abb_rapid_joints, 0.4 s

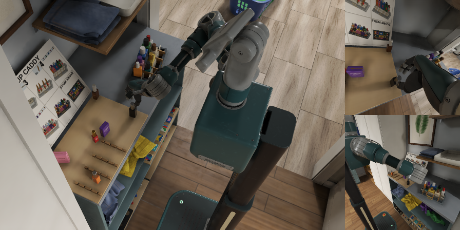R joints 47 58 -86 129 13 -87 122, 426 -173 117, 14 16 -98, 77 -63 0, 27, tips 14 26 124, 24 67 126, 6 68 125, -10 40 66, -21 39 59. Torso joints 867. Base. Camera 42 571 1321, 15 -52 -84, -93 -36 6
MoveAbsJ [47.1,57.8,-85.9,129.1,13.0,-87.1,121.8], vmax, fine, tool0;
g_MoveTo 26.5;
Set_thumb [14.4,26.2,124.3];
Set_index [23.7,67.4,125.5];
Set_middle [5.9,68.0,125.1];
Set_ring [-10.0,40.2,66.0];
Set_little [-21.2,38.8,59.2];
Set_torso [866.7];
Set_base [0.0,0.0,0.0];

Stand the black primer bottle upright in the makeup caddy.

MoveAbsJ [44.9,56.9,-86.7,126.4,10.3,-85.0,122.8], vmax, fine, tool0;
Set_thumb [14.7,26.4,124.4];
Set_index [23.6,67.2,125.0];
Set_middle [5.9,68.0,125.0];
Set_ring [-10.1,39.4,65.6];
Set_little [-20.9,38.8,59.1];
Set_base [0.0,0.2,0.0];
